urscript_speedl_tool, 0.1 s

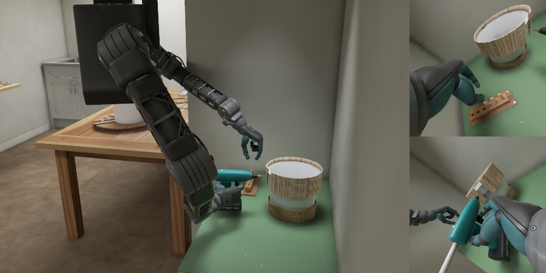R 80 608 1286, 3 8 100, 100 4 -3, 34, tips 15 15 124, 14 84 125, 6 45 63, -10 43 56. L 189 587 1502, -1 100 -2, -97 0 26, 10, tips 15 -29 124, 16 -65 125, 7 -43 74, -10 -40 66. Camera 735, 0 31 95, 100 2 0

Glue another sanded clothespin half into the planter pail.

speedl(in_tool([0.000, 0.000, 0.000, 0.00, 0.00, 0.00]), a=5) # right
rq_move(206) # right
set_thumb([0.000, 0.000, 0.000]) # right
set_index([0.000, 0.000, 0.000]) # right
set_middle([0.000, 0.000, 0.000]) # right
set_ring([0.000, 0.000, 0.000]) # right
speedl(in_tool([-0.034, 0.018, 0.110, 0.00, 0.00, 0.00]), a=5) # left
rq_move(230) # left
set_thumb([0.000, 0.000, 0.000]) # left
set_index([0.000, 0.000, 0.000]) # left
set_middle([0.000, 0.000, 0.000]) # left
set_ring([0.000, 0.000, 0.000]) # left
